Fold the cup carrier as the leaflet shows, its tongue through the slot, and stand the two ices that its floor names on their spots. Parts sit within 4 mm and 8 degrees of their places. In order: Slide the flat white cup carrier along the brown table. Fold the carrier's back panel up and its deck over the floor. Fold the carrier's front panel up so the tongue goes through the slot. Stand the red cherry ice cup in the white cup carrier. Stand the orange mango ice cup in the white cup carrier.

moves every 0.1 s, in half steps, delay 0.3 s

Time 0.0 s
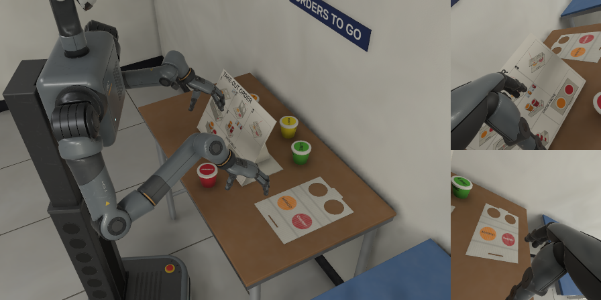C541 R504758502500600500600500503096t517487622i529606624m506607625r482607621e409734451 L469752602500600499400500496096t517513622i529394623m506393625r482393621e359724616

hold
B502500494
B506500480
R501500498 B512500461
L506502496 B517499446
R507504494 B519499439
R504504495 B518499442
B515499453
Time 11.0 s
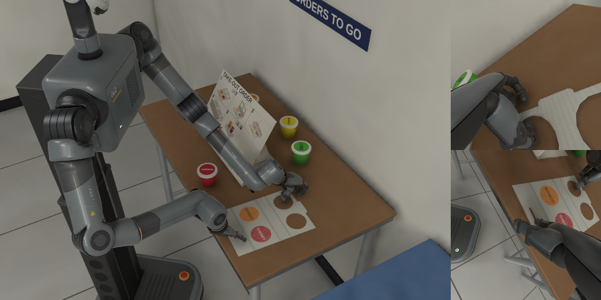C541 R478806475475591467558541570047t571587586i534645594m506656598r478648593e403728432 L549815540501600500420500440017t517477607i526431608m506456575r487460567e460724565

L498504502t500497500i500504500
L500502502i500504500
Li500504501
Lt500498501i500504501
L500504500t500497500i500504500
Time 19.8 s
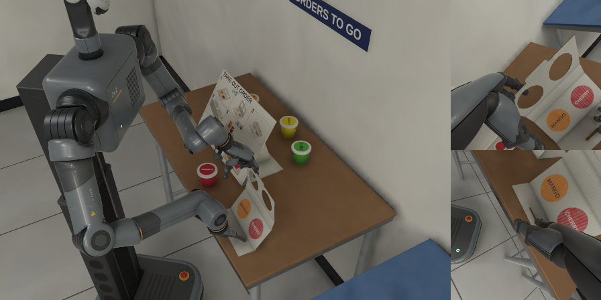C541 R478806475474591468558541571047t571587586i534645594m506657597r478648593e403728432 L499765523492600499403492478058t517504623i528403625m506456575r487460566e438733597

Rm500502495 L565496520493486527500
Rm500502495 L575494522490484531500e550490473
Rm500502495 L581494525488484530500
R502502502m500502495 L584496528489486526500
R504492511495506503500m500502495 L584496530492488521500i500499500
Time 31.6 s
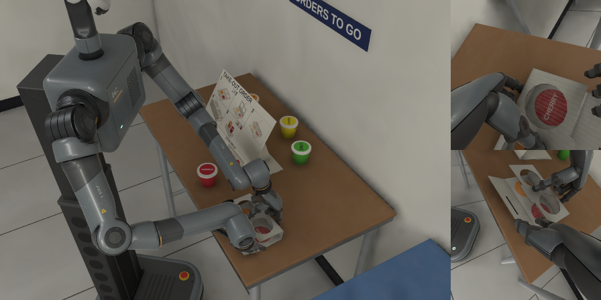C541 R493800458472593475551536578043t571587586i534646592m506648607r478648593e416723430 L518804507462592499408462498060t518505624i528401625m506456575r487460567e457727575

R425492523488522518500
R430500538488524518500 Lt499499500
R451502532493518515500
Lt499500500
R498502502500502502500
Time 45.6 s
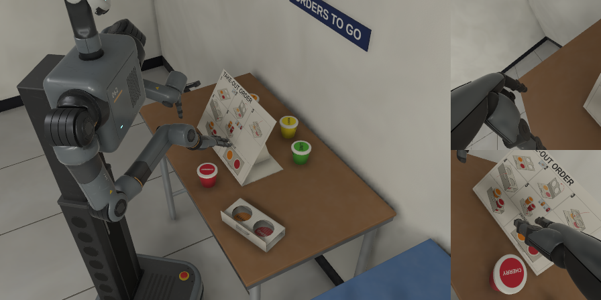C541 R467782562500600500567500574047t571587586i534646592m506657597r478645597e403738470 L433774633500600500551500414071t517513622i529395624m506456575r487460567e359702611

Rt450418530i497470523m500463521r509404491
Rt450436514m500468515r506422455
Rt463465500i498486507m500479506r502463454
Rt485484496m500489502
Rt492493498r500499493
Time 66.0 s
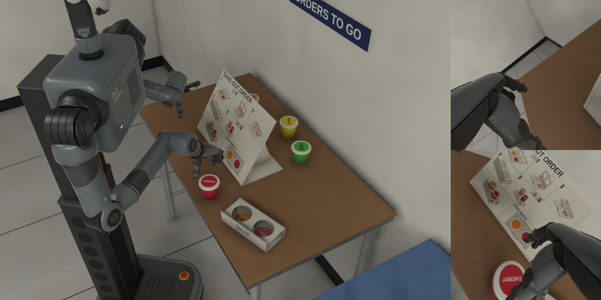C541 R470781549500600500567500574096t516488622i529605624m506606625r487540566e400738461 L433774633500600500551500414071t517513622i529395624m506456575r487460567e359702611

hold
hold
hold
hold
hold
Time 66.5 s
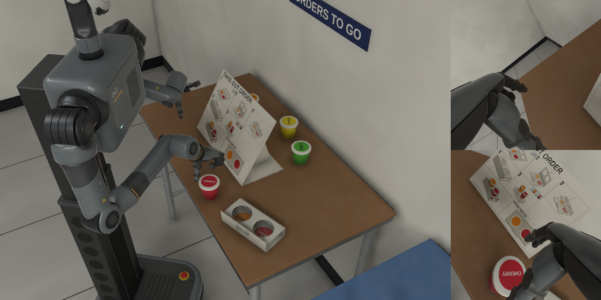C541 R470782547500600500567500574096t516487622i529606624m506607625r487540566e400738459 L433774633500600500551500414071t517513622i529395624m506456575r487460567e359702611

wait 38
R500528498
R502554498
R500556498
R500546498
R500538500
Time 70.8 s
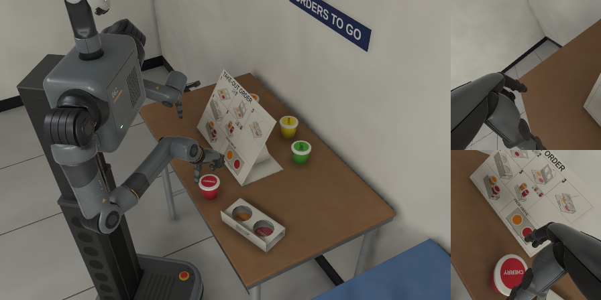C541 R470786547500600500567500574096t516487622i529606624m506607625r487540566e400738459 L433774633500600500551500414071t517513622i529395624m506456575r487460567e359702611

R500528500
R500514500
R500504500
hold
hold
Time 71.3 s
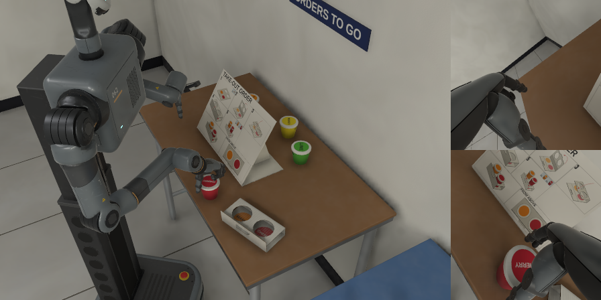C541 R470797547500600500567500574096t516487622i529606624m506607625r487540566e399738460 L433774633500600500551500414071t517513622i529395624m506456575r487460567e359702611

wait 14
Rt500506502m500499500
Rt500511502i500496501m500495500
hold
Ri500495501m500495500
Rt500498500i499494500m500495500
Rm500495500
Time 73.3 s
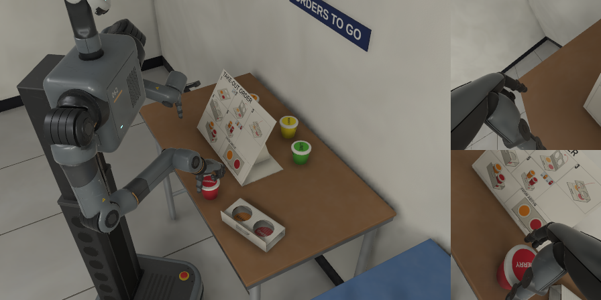C541 R470797547500600500567500574092t517495624i529603624m506604625r487540566e399738460 L433774633500600500551500414071t517513622i529395624m506456575r487460567e359702611

Ri500496500m500495500
Ri500495500m500495500
Ri500495500m500495500
Ri500495500m500495500
Rt500499500i500495500m500495500
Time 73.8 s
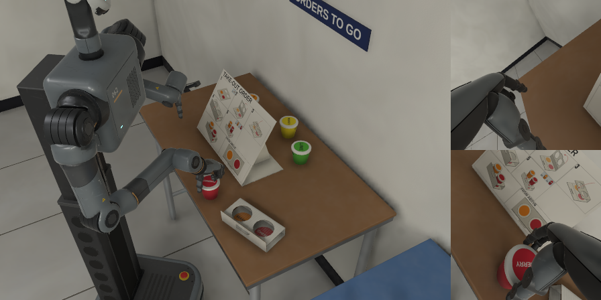C541 R470797547500600500567500574085t516494624i528595625m506597625r487540566e399738460 L433774633500600500551500414071t517513622i529395624m506456575r487460567e359702611

Ri500495500m500495500
Ri500499500m500495500
Ri500501500m500495500
Rt501501500i500499500m500499500
Rt501506502i500496500m500498500r500501499
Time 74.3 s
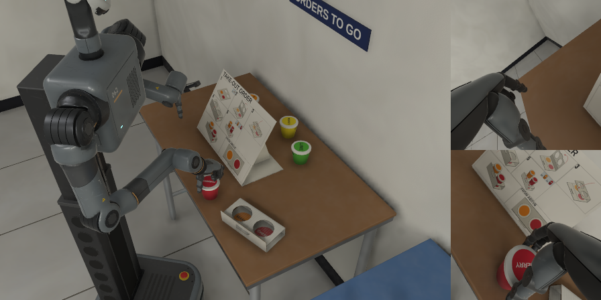C541 R470797547500600500567500574079t516493624i527588625m506588625r487540566e399738460 L433774633500600500551500414071t517513622i529395624m506456575r487460567e359702611

Rt500510502i500494500m500497499r500500497
Rt500511502m500496499
Ri500494500m500494499r500500497
R500486500r500500497
R500468500r500500497
R500444500r500500497
R498424500
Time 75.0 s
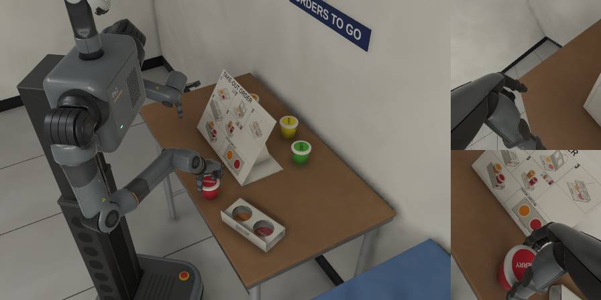C541 R470797547500600500567500574074t517496624i527586625m506588624r487540563e399738460 L433774633500600500551500414071t517513622i529395624m506456575r487460567e359702611

R500414500r500501497
R500412500
R500438500
R500474500t499509501r500501499
hold
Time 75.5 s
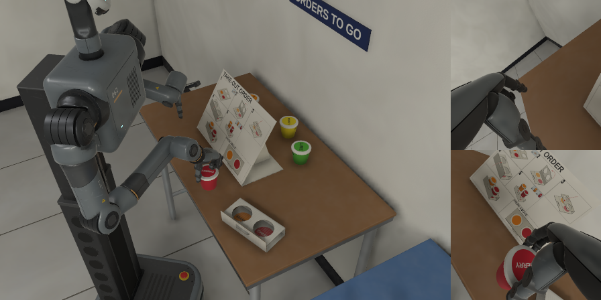C541 R470781547500600500567499574074t517496624i527586625m506587624r487541559e400738459 L433774633500600500551500414071t517513622i529395624m506456575r487460567e359702611

R500498500
hold
hold
hold
hold
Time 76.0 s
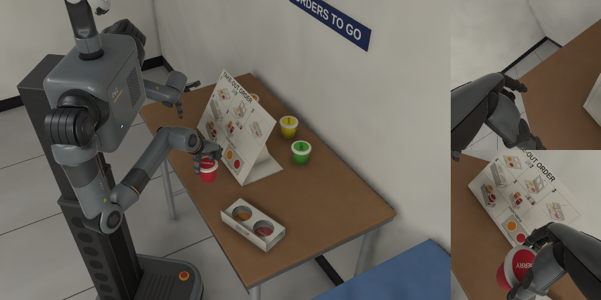C541 R470773547500600500567500574074t516496624i527586625m506587624r487542557e401738459 L433774633500600500551500414071t517513622i529395624m506456575r487460567e359702611

Rt501508502r500501500
hold
hold
hold
hold
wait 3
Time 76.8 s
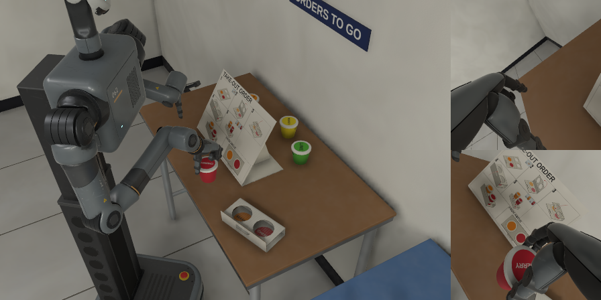C541 R470773547500600500567500574075t516495624i527586625m506587624r486543557e401738459 L433774633500600500551500414071t517513622i529395624m506456575r487460567e359702611

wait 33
Rt502508501m500495500
R502498498500498500500
R525500476500490500500
R555502447500478500500
R570504430500472502500t499508502
R575502426500470500500 L502498498
R572502428500470500500
R572500430500470500500
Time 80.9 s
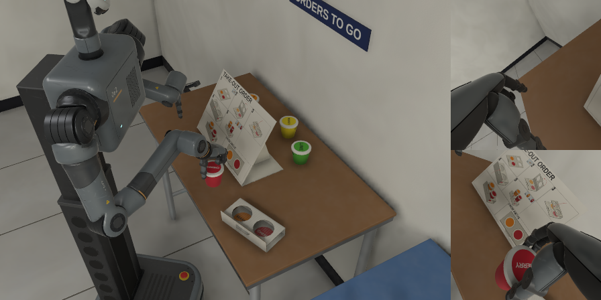C541 R478774540500600500559500581074t518496624i527585625m506586625r486543557e406736454 L432774633500600500551500414071t517513622i529395624m506456575r487460567e359702611

R570500432500472500500
R572500432500472500500
R572502432500472502500
R572502430500470502500
R572502430500470500500
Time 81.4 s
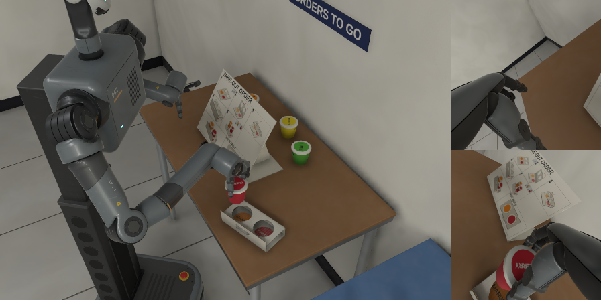C541 R498775520500600500534500594075t517495624i527585625m506587625r486543557e423726440 L433774633500600500551500414071t517513622i529395624m506456575r487460567e359702611

R570500432500472500500
R545498455500482500500
hold
R498498500500498500500
hold
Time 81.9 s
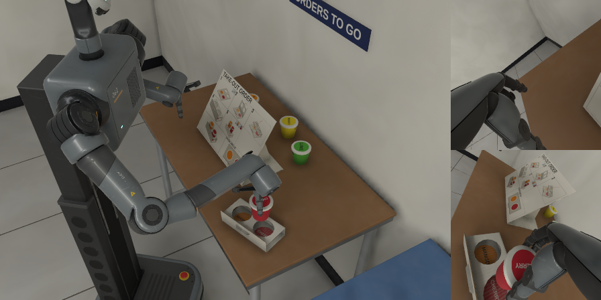C541 R517775501500600500508500600075t517495624i527585625m506587625r486543557e440715438 L433774633500600500551501414071t517513622i529395624m506456575r487460567e359702611

hold
hold
hold
hold
R500498500t499509501i500496500
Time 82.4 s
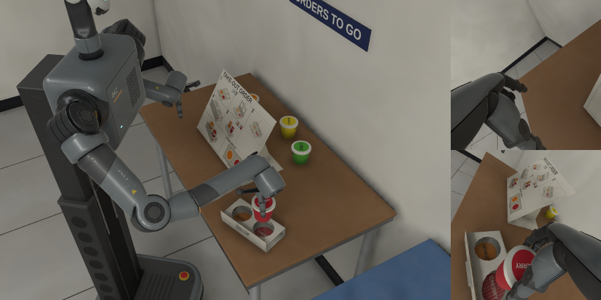C541 R518775501500600500506500600075t516495624i527585625m506587625r486543557e441714439 L433774633500600500551500414071t517513622i529395624m506456575r487460567e359702611

hold
hold
hold
hold
hold
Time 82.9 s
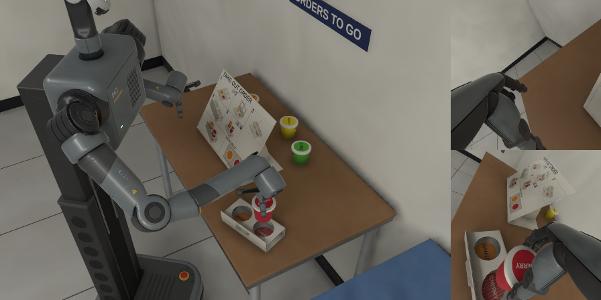C541 R518775501500600500506500600074t516496624i527585625m506587625r486543557e441714439 L433774633500600500551500414071t517513622i529395624m506456575r487460567e359702611

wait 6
Rt501508502i500495500
hold
hold
hold
hold
hold
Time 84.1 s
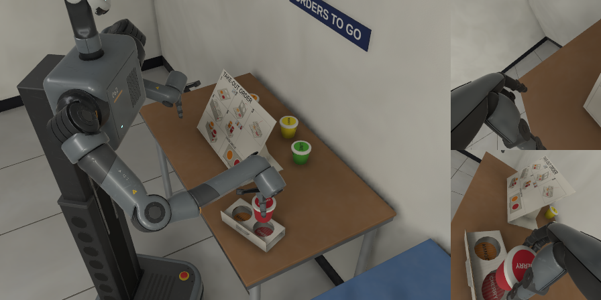C541 R518775501500600500506500600074t516495624i527585625m506587625r486543557e441714439 L433774633500600500551500414071t517513622i529395624m506456575r487460567e359702611

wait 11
R500510490500486500500
R499522482500472500500
R499530486500474498500
R499536492500482498500
R499544496500490500500
R500546500
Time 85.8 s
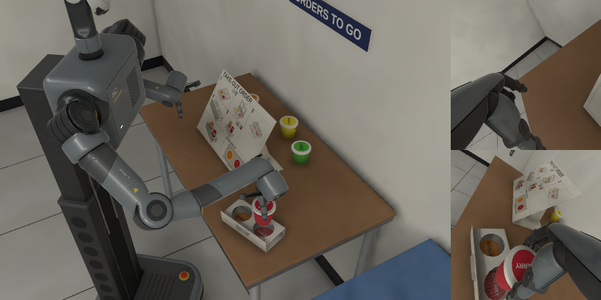C541 R518778498500600500496500600075t516495624i527585625m506587625r486543557e443713440 L433774633500600500551500414071t517513622i529395624m506456575r487460567e359702611

R500546500
R500542500
R498530500
R500520500
R500514500
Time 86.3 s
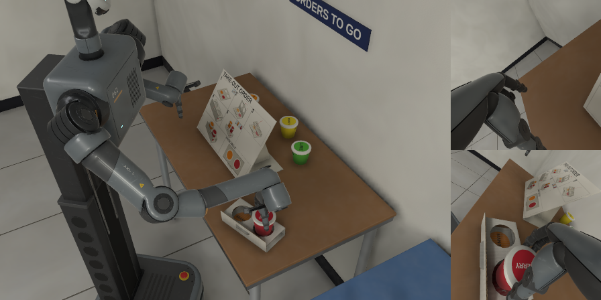C541 R518790497500600500487500599075t516495624i527585625m506587625r486543557e446714447 L433774633500600500551500414071t517513622i529395624m506456575r487460567e359702611

R500512500t501506501i500497500m500497500
Rt500502500i500499500m500499500
Rt500499500i500501500m500501500
R500502500i500501500
Rt500498500i500502500m500502500
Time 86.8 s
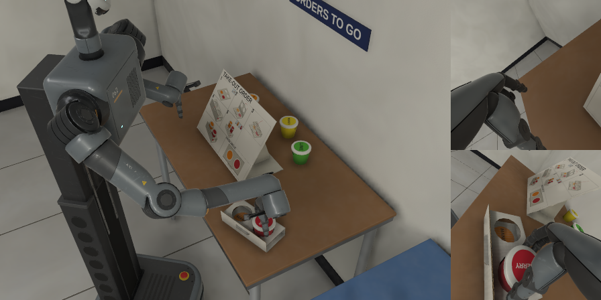C541 R518797497500600500487500599075t516495624i527585625m506587625r486543557e447714451 L433774633500600500551500414071t517513622i529395624m506456575r487460567e359702611

Ri500503500m500503500
Rt500496499i501507500m500508500r500499501
Rt500496499i501511500m500512500r500499505
Rt500496499i501508501r500498506
Rt501499500i501506500r500498506
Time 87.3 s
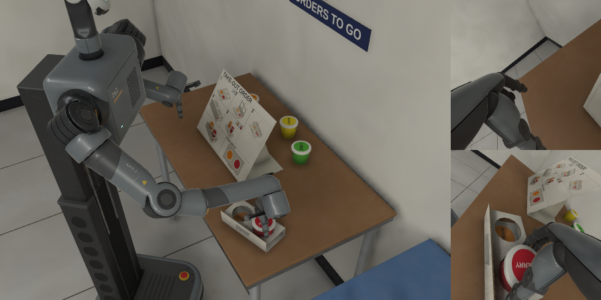C541 R518797497500600500487500599081t516492623i527589625m506590625r486543557e447714451 L433774633500600500551500414071t517513622i529395624m506456575r487460567e359702611

Rr500499505
Rt500502501
Rt500503501r500500502
R500498500t500504501
hold
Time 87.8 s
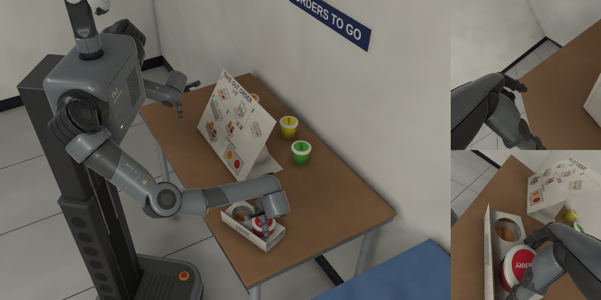C541 R518797497500600500487500599096t517488622i528600625m506601625r487540565e447714451 L433774633500600500551500414071t517513622i529395624m506456575r487460567e359702611

hold
hold
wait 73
R498482500 L527476519500514500500
R498460500t500498500i500503500m500503500 L554452537500530500500
R500442500t500494499i501506499m500506500 L563444542500536500500e520492536
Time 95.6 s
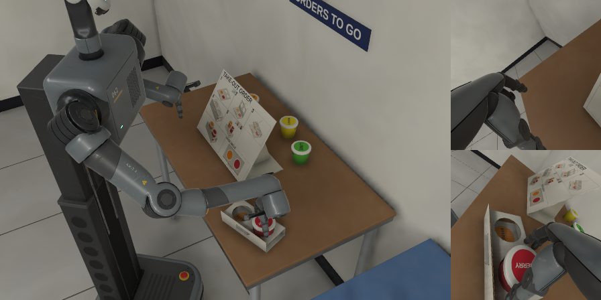C541 R518797497500600500487500599092t517493623i529601625m506601625r487540566e447714451 L433774633500600500551500414071t517513622i529395624m506456575r487460567e359702611

R500432500 L561446544500534500500e517514509
R498424487500502500500 L561444544500534500500e516534489
R497424471500506500500 L561444542500534500500e523530498
R494434446500512502500 L561444542500534498500
R492446425502518502500 L561446544500536498500
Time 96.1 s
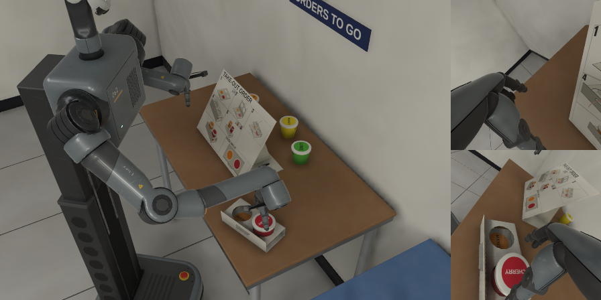C541 R518785497500600500487500599096t517488622i529605624m506606625r487540566e445713444 L445763642499600500528500404071t517513622i529395624m506456575r487460567e363702617

R490452413502520500500e459482435 L561446544500536500500
R489454406500520500500e459478437 L563444544502534500500
R489456404500520502500 L561444542502534498500
R490460413500520502500 L558448539500532498500
R494474446 L536468525500520498500
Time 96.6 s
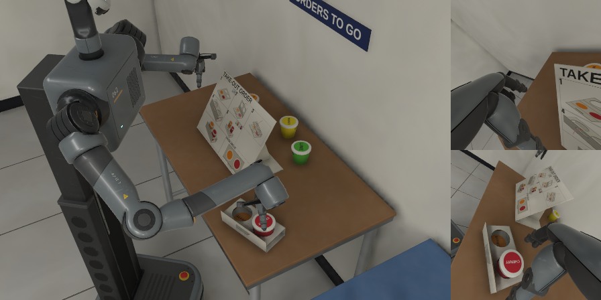C541 R516767481501600500500500600096t517487622i529605624m506607625r487540566e437709428 L463748654499600499495499400071t517513622i529395624m506456575r487460567e370704624

R499492484500504500500
L500500502
L498500500500500500500
R500500500
hold
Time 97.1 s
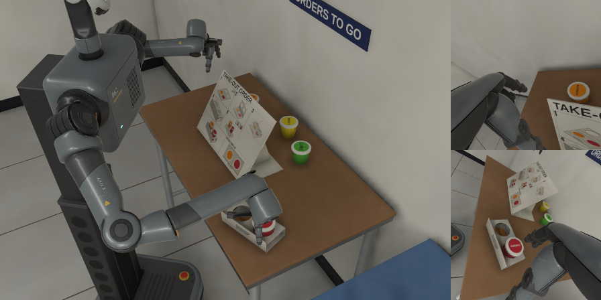C541 R514759464500600500513500599096t517487622i529605624m506607625r487540566e429705418 L474737662500600500473500404071t517513622i529395624m506456575r487460567e377701631

hold
L500500500
hold
hold
hold
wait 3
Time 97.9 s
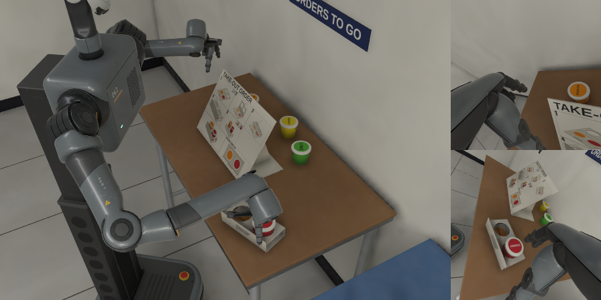C541 R514759464500600500513500599096t517487622i529605624m506607625r487540566e429705419 L474737662500600500473500404071t517513622i529395624m506456575r487460567e377701631

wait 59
R488478488 L510498510500514500500
R476454473 L519494518500530500500
R471446468 L520492522500536500500e497494504
R471446468 L520492522500536500500e503508496
R473448471 L522492522500536498500e504502501
R477452471 L525494521500536498500e502490509
R485472483 L525494521500536500500
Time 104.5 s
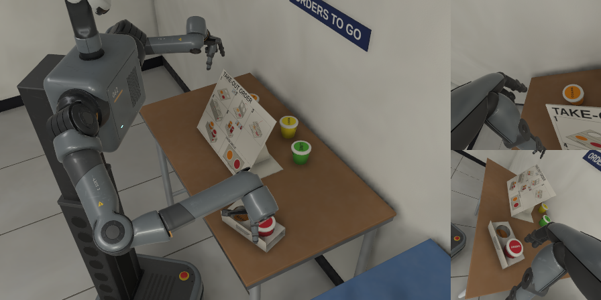C541 R510751460501600500513500599096t517487622i529605624m506607625r487540566e425703414 L477737665500600500456500410071t517513622i529395624m506456575r487460567e376699632

R495490495 L522494522500536500500
L522494522500534500500
L522494522500534500500e514496511
L522494522500536498500e519508506
L523494520500536498500e520500512
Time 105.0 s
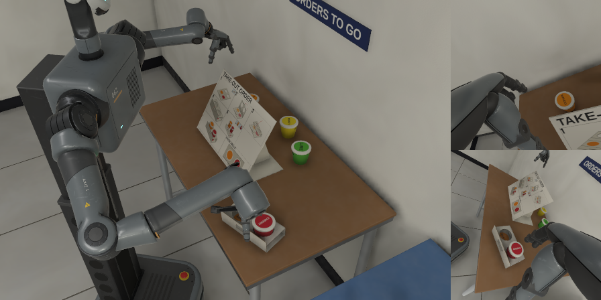C541 R505741454501600500513500599096t517487622i529605624m506607625r487540566e420698409 L484735671500600500428500430071t517513622i529395624m506456575r487460567e378697634

L523494519500536500500e521488518
L523496519500536500500e523482520
L524500515500536500500
L524508511502536498500
L526514505502534498500
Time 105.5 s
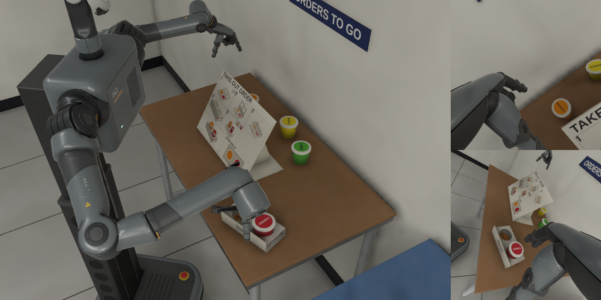C541 R505741454500600500513500599096t517487622i529605624m506607625r487540566e420699409 L490734677500600500409500458071t517513622i529395624m506456575r487460567e383696638

L527520499500534500500
L525524497500536500500
L525528497500536500500
L525528497500536500500
L527526497500536500500
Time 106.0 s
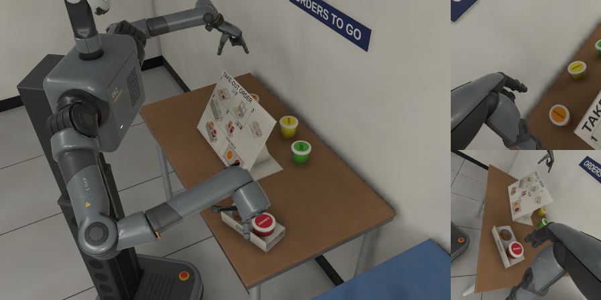C541 R505741454500600500513500599096t517487622i529605624m506607625r487540566e420698409 L497736679500600500400500491071t517513622i529395624m506456575r487460567e391693643

L525526497500536500500
L525526497500534500500
L525526497500534500500
L525526497500536500500
L527526497502536500500
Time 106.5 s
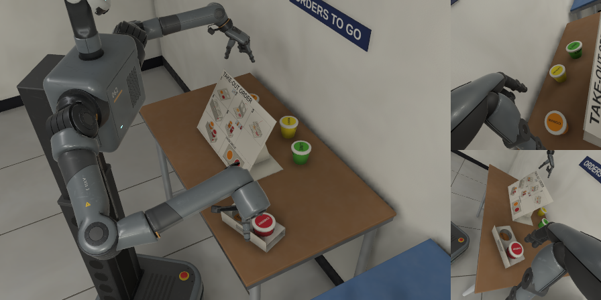C541 R505741454500600500513500599096t517487622i529605624m506607625r487540566e420698409 L504744678500600500403500526071t517513622i529395624m506456575r487460567e403694646

L527526497502536500500
L525526495500536498500
L523524496500532498500
L515514497500520500500
hold
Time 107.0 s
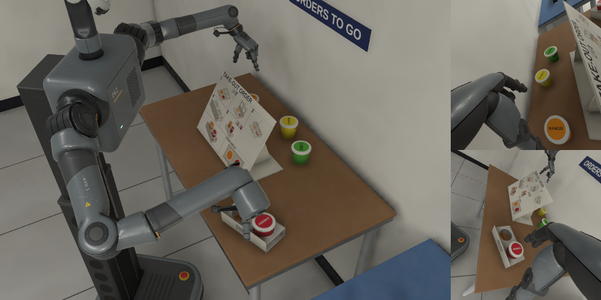C541 R505741454500600500513500599096t517487622i529605624m506607625r487540566e420698409 L511751678500600500418500557071t517513622i529395624m506456575r487460567e420695646

hold
hold
hold
hold
L500500502
